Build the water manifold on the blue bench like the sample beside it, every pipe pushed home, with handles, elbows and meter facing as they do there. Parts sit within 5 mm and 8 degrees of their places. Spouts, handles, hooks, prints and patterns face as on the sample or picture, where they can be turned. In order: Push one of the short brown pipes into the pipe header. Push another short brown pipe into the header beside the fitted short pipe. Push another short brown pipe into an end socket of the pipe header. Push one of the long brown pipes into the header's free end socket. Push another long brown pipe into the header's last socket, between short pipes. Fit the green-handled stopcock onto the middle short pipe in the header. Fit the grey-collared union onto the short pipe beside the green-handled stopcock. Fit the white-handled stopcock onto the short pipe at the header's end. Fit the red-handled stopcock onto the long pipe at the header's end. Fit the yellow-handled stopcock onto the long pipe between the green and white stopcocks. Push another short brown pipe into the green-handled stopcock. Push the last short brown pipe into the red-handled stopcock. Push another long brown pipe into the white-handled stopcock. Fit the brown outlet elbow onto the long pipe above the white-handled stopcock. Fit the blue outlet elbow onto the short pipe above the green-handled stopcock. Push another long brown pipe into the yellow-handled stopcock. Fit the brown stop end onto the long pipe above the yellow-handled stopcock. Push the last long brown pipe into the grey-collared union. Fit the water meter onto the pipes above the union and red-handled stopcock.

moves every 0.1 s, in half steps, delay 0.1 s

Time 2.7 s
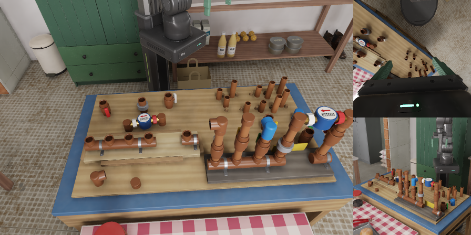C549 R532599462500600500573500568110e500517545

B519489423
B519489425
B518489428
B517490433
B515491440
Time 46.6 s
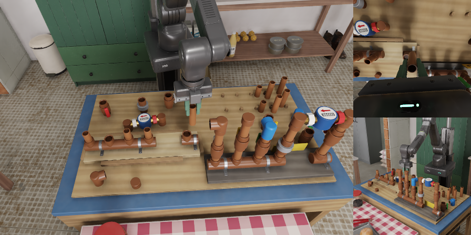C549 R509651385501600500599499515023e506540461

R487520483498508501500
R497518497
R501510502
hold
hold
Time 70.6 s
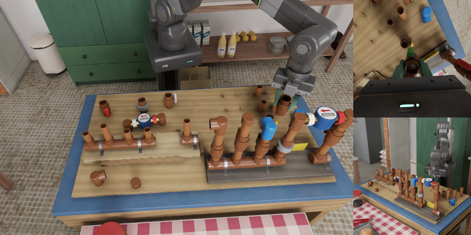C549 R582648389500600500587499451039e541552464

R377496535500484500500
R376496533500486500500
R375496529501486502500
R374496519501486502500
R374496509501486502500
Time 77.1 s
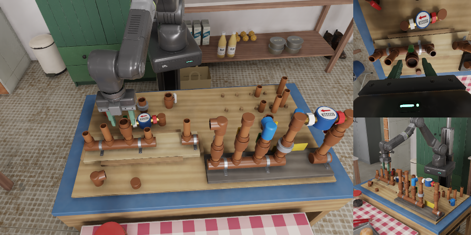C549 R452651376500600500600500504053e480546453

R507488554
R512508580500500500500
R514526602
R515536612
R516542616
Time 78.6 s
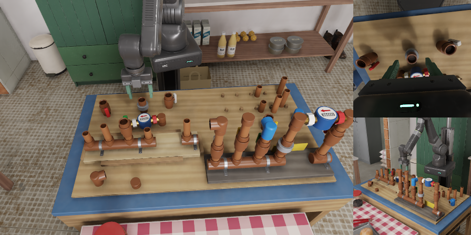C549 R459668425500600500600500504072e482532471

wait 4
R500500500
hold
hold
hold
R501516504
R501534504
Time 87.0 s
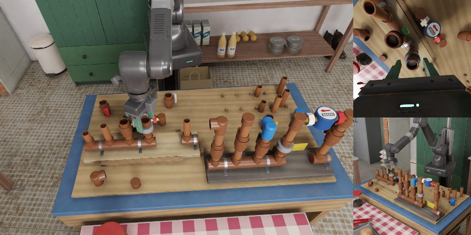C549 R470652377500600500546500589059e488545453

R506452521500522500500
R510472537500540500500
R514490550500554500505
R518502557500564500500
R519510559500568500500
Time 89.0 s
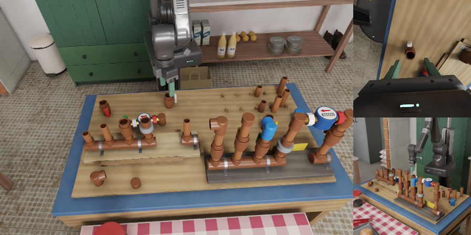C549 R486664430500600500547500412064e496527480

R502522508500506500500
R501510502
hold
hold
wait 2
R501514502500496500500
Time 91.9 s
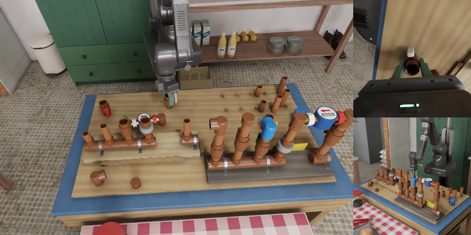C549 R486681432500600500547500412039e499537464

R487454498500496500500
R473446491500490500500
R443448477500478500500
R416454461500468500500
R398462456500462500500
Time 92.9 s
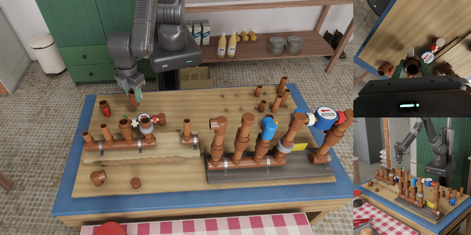C549 R451660414500600500582500443039e479533470

R417466420500458500500
R424466414498458501500
R429466412498460501500
R438468414498462501500
R447474422498466501500
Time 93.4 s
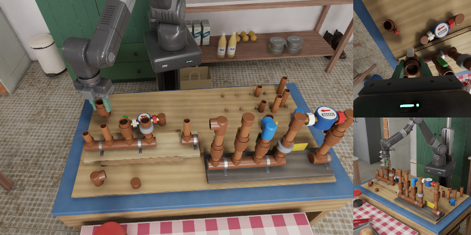C549 R428651391501600500598500479039e468543459

R454482434499470502500
R466498454501478502500
R479512469500486500500
R489518484
R499516496498498501500
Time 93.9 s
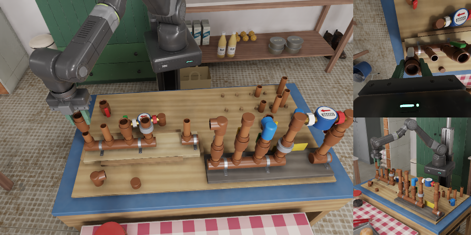C549 R417649375500600501600500503039e462556448

R503508503
hold
hold
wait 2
R501502502
R501506502
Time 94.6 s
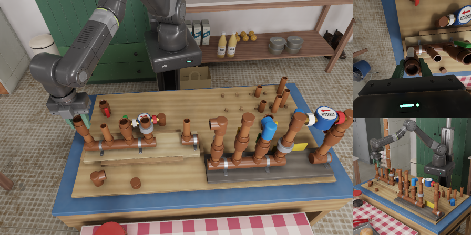C549 R417652374500600500600500504039e461557447

R501510502500502500500
R503512503
R503514503
R501516504
R501526502
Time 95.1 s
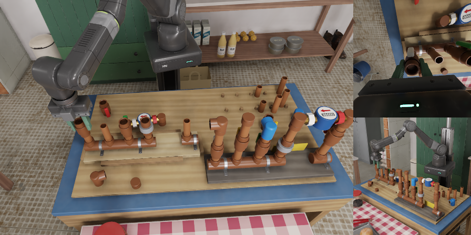C549 R417655374500600500600500503039e461558447

R501532502
R501536502
R501538504
R501544502
R501548502
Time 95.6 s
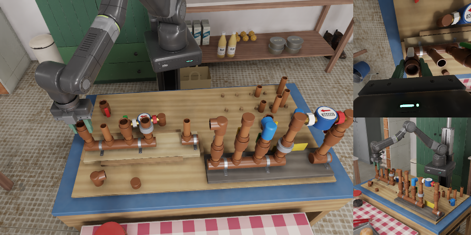C549 R417658374500600500600500503039e460560445

hold
hold
R501546502
R501544502
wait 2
R501524502500500500510
R501508502500500500514
R501504502
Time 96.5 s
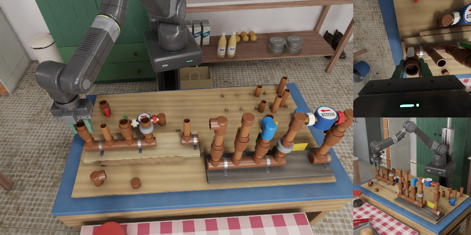C549 R417658374500600500600500503039e460560445

hold
hold
R504492505
R503482503
R501470502
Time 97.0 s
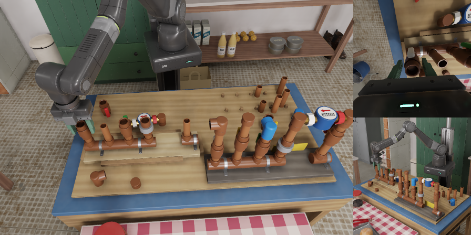C549 R417659374500600500600500503053e460559446

R501454502
R501442504
R503446512500498500500
R503464524500498500512
R503490549500496500500
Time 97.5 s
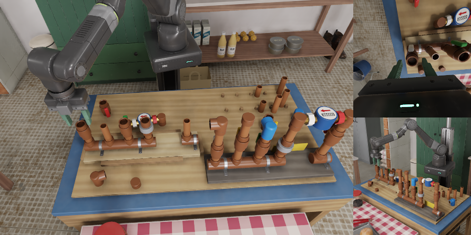C549 R417647375500600500600500504053e462554449

R504512574500492500500
R504530596500490500500
R506542609500488500500
R507546612500488500500
R506546609501490502500
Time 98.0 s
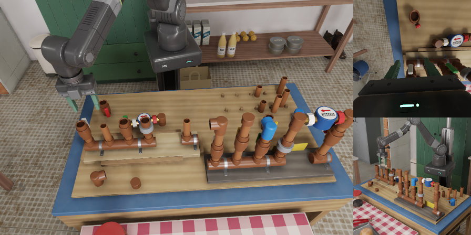C549 R418652396500600500599500512065e463543461

R506544596501490502500
R505540582502492499500
R503538563502494499500
R504534545500496500500
R503526524
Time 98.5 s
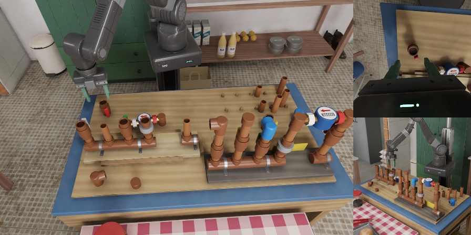C549 R419664420500600500598500520065e461538468

R503518510
R502510501
hold
hold
R501498502
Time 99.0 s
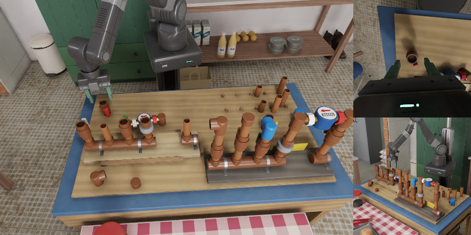C549 R419668423500600500598500521065e460539467

hold
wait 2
R501514504
R501532504
R501548502
R501556502
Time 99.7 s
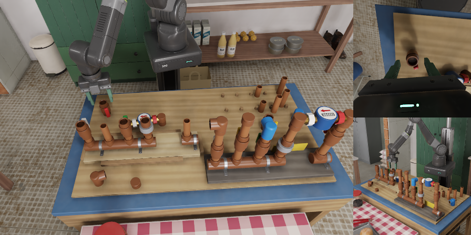C549 R419673423500600500598500521065e459541466

R501544502
R503524503
R503508503
hold
hold
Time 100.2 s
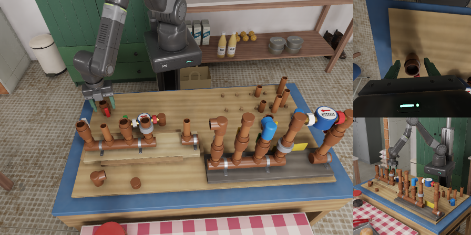C549 R419682423500600500598500521065e456546460

R501498502500500500460
R501498502500500500460
R501498502500500500460
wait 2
R502498501500500500460
R502498501500500500490
R502498501500500500490
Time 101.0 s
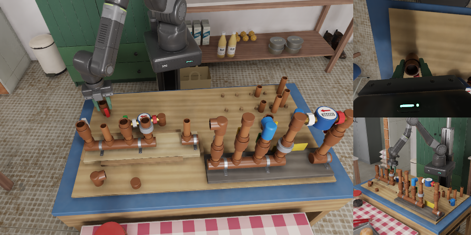C549 R419682423500600500598500521038e456546460

R501498502500500500490
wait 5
R502484501
R504468501498498501500
R513452496498490501500
R526446490500478500500
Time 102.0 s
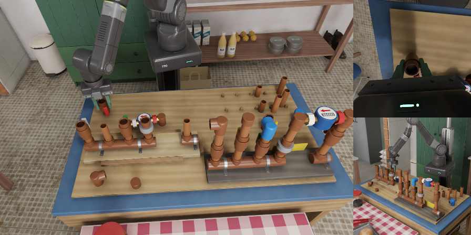C549 R419678423500600500598500521038e457544462

R546448479500458500500
R564454469500442500500
R575462464500434500500
R577466464500432500500
R575468464500432500500
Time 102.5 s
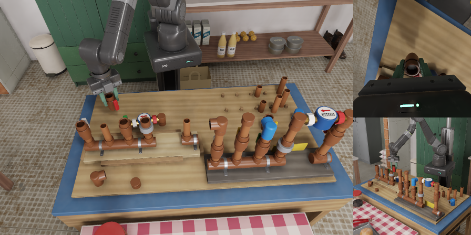C549 R430666417500600500584500555038e468538466

R575468464500432500500
R576468462500432500500
R576468462500432500500
R577470464500432500500
R577468464499432498500
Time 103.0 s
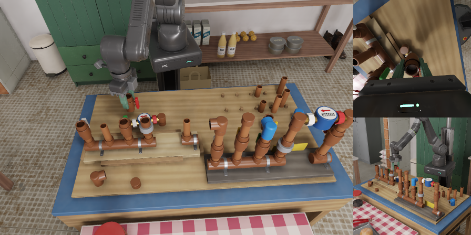C549 R453657405499600500527500596038e480535467

R575468464499432498500
R575468464500432500500
R575468464500432500500
R577470464500432500500
R575470464498432499500
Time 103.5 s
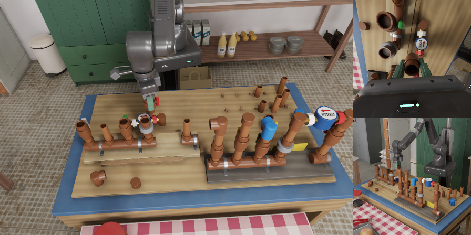C549 R474649394499600501462499593038e491535467

R575468462498430499500
R573468465500432500500
R571472465500436500500
R564478469500442500500
R553486475499452498500
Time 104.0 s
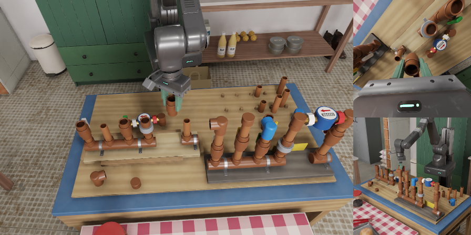C549 R492642385499600500417499556038e499537464

R540500480499464498500
R528510488500474500500
R515516496500486500500
R504516501
R499510502
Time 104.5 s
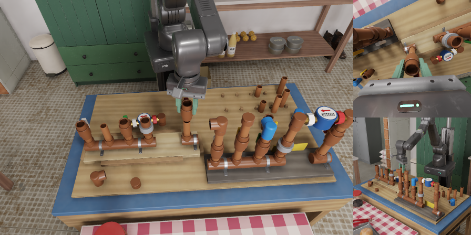C549 R504642378500600500402500522038e504540461

hold
hold
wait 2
R499502502
R499506502
R501510502
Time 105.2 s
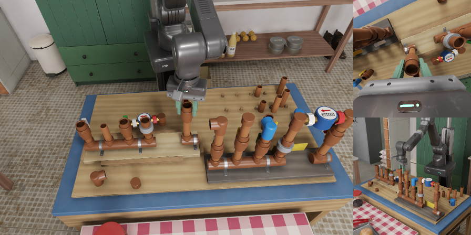C549 R504644379500600500402500522038e504540460

R501514502
R501516502
R499518502
R501524502
R501530502
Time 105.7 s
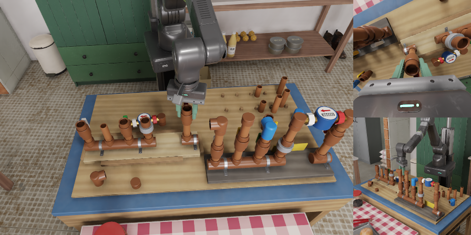C549 R504647379500600500402500522038e504542459

R501534502
R501536502
R500542500
R500546500
hold
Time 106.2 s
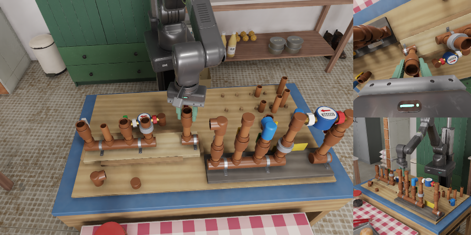C549 R504650379500600500402500522038e505543457

hold
R500544500
R500542500
R500540500
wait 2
R500524500500500500511
R500508500500500500515
R501504502
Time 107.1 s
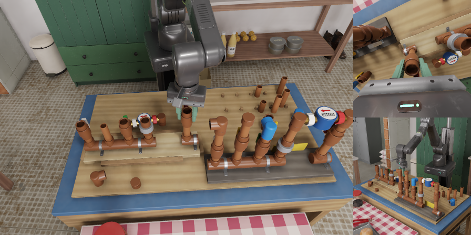C549 R504650379500600500402500522038e505543457

hold
hold
R499496502
R499482502
R499468502
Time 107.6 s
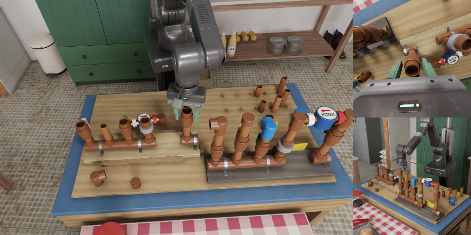C549 R504650379500600500402500522053e505543458

R501448504
R503432503
R516438506500498500500
R536458511500494500500
R568482518500488500500
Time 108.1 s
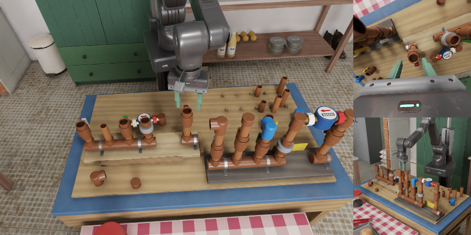C549 R507636379500600500402500521053e504538463

R592502524500484500512
R610520529500480500500
R619532531500478500500
R621538532500478500500
R621538532500478500500
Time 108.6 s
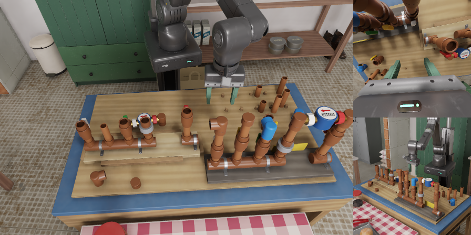C549 R535639386500600500400500503065e515538467

R619538533500478500500
R619538531499480498500
R615544530499480498500
R608548528499480498500
R592554524499484498500
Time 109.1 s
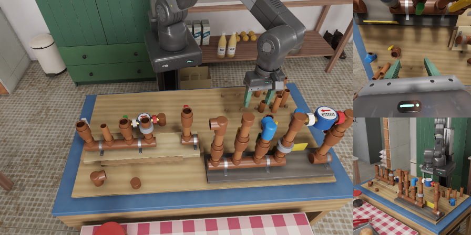C549 R567651394499600500401499483065e532545467

R572558519500486500500
R546556514500490500500
R525552507
R509538504501498498500
R502522501
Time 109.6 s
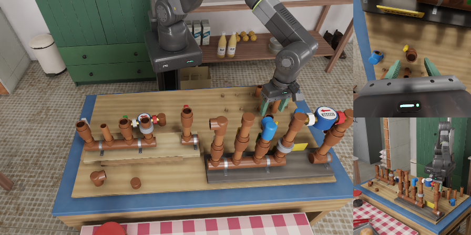C549 R582666397499600500403499474065e545554465

R499510502
hold
hold
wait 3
R496498501
R494496500
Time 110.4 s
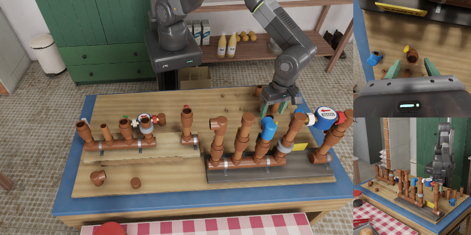C549 R583669398500600500404500474065e546556464

hold
hold
hold
R497514503498496501500
R495532504498490501500
